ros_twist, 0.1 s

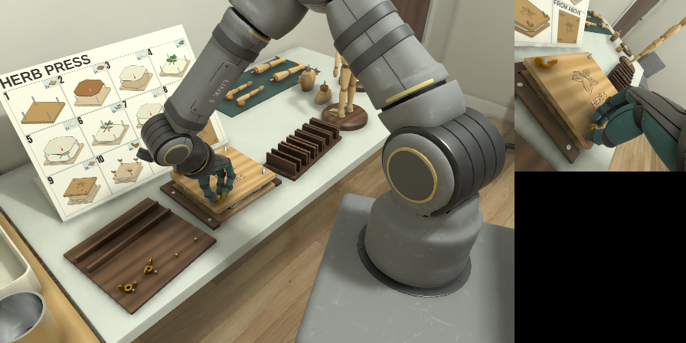R 417 -104 60, 0 0 -100, -25 -97 0, 15, tips 11 25 105, 18 52 105, 3 53 106. Base. Camera 112 434 586, 30 -73 -61, -93 -36 -2

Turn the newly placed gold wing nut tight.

twist: {linear: {x: 0.000, y: -0.005, z: -0.001}, angular: {x: 0.00, y: -0.01, z: -0.74}}
gripper: {position: 0.001}
thumb: {thumb_x: 0.000, thumb_y: 0.000, thumb_z: 0.000}
index: {index_x: 0.000, index_y: 0.000, index_z: 0.000}
middle: {middle_x: 0.001, middle_y: -0.009, middle_z: -0.009}
cmd_vel: {linear: {x: 0.000, y: 0.000}, angular: {z: 0.00}}
